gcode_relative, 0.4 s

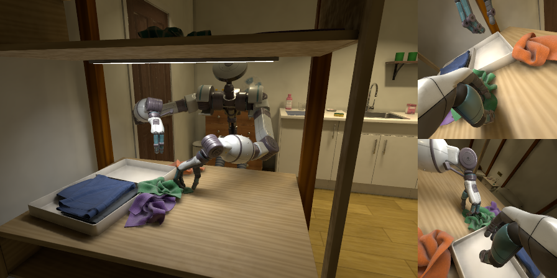R 728 -281 987, 0 0 -100, 91 41 1, 37, tips 22 29 153, 29 86 154, 6 87 154. L 850 -81 848, 0 -3 -100, -7 100 -3, 32, tips 21 -32 153, 30 -84 154, 6 -84 154. Base. Camera 1852 270 1383, -94 -23 -27, -24 97 0

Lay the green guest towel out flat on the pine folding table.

T1 G91 G1 X0.0 Y0.0 Z0.0 A0.0 B0.0 C0.0 S37.3
T2 G91 G1 X-0.2 Y0.1 Z-2.2 A0.0 B0.0 C0.0 S31.9
T2 M100 (middle) -1.0 0.4 1.0
